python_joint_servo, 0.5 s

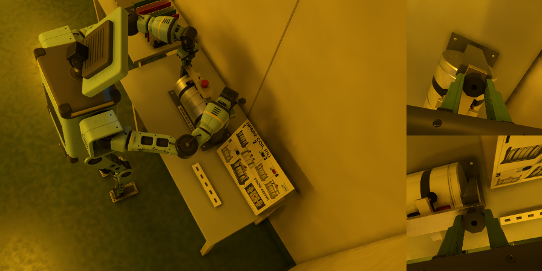R joints 92 39 -74 69 80 -99 -152, 570 -318 280, 0 0 -100, 1 -100 0, 31. L joints 98 10 -83 59 -95 95 150, 568 67 280, 0 0 -100, 98 19 0, 31. Torso joints 510. Base. Camera -57 -943 1826, 28 34 -90, 87 -48 9
right.servo_j([1.609, 0.680, -1.284, 1.208, 1.402, -1.723, -2.646])
right.gripper.move(0.031)
left.servo_j([1.709, 0.172, -1.457, 1.037, -1.652, 1.650, 2.624])
left.gripper.move(0.031)
torso.move(0.510)
base.move(0.000, 0.000, 0.000)

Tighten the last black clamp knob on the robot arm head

right.servo_j([1.591, 0.673, -1.249, 1.205, 1.376, -1.741, -1.698])
right.gripper.move(0.000)
left.servo_j([1.719, 0.166, -1.476, 1.029, -1.637, 1.647, 1.671])
left.gripper.move(0.000)
